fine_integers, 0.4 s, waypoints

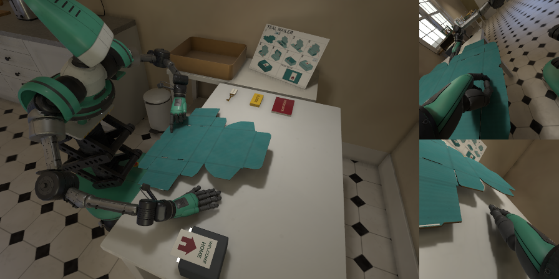R 687 -318 715, 23 22 -95, 67 67 32, 29, tips 55 104 74, 26 141 100, 4 154 101, -17 145 98, -40 123 85. L 456 101 742, 2 -7 -100, -18 98 -7, 0, tips 33 -78 94, 29 -109 122, 5 -40 64, -10 -38 59, -22 -37 54. Base. Camera 845 -712 1476, -18 70 -69, 97 26 1
68686,-31809,71453,11463,27480,4539,2878,5534,10399,7448,2619,14123,9992,441,15432,10132,-1738,14474,9757,-3999,12273,8468,45559,10088,74217,-2797,31131,-1143,0,3285,-7835,9415,2872,-10942,12175,524,-3990,6365,-1006,-3778,5903,-2227,-3730,5442,0,0,0

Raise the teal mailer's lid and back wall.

70981,-28401,70389,11142,26704,6297,2834,5595,10393,7442,2648,14412,9608,500,15392,10199,-1726,14500,9709,-3996,12275,8465,45576,10123,74095,-2813,31136,-1081,0,3284,-7829,9412,2876,-10899,12196,516,-3993,6421,-1022,-3705,5938,-2189,-3664,5451,-3,3,2
